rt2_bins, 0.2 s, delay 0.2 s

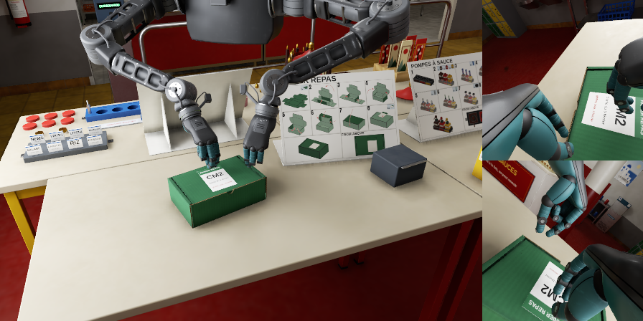R 477 106 914, 6 8 -100, 61 79 10, 10, tips 15 34 124, 23 59 125, 6 58 125, -10 40 66. L 472 231 939, -17 -16 -97, -98 -5 18, 2, tips 15 -33 124, 16 -57 125, 6 -44 74, -10 -40 66. Base. Camera 1307 537 1474, -80 -32 -51, -36 93 -3

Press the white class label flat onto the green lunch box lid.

0 135 143 128 133 125 128 232 128 128 128 128 128 128 128 128 128 128 128 128 119 120 128 132 94 100 250 128 132 129 128 123 129 128 128 130 128 128 129 128 128 128
